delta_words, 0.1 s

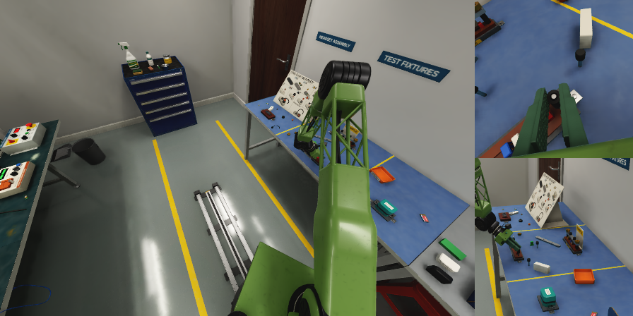R 584 833 718, 79 61 -3, -4 -1 -100, 15. Base. Camera 892, 0 76 65, 100 0 0

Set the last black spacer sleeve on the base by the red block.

R down 6 close 15 B500500500
